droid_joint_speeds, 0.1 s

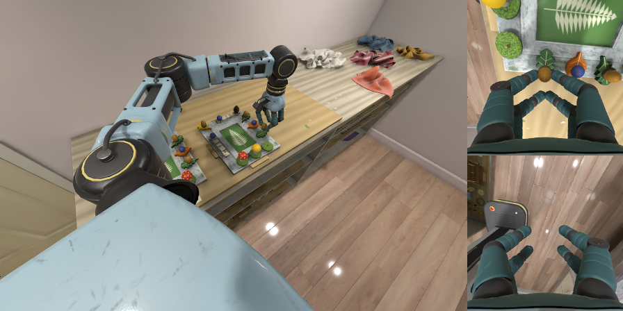R joints 101 105 -89 132 -84 100 -74, 308 -398 970, 0 0 -100, 19 -98 0, 40, tips 18 -28 131, 19 28 131, -19 28 131, -19 -28 131. L joints 91 54 -89 88 90 -92 -62, 524 297 929, 0 0 -100, 9 100 0, 15, tips 18 15 130, 19 -16 131, -19 -6 128, -19 7 128. Torso joints 652. Base. Head 46 53. Camera 104 53 1343, 41 43 -80, 72 -69 0

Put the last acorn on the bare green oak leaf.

[0.00, 0.00, 0.00, 0.00, 0.00, 0.00, 0.00, 0.64, 0.000, 0.000, 0.000, 0.000, 0.000, 0.000, 0.000, 0.000, 0.000, 0.000, 0.000, 0.000, -0.03, -0.04, -0.01, -0.06, -0.02, 0.03, -0.02, 1.00, 0.000, 0.000, 0.000, 0.000, 0.000, 0.000, 0.000, 0.000, 0.000, 0.000, 0.000, 0.000, 0.000, 0.000, 0.000, 0.00, 0.00, 0.00]
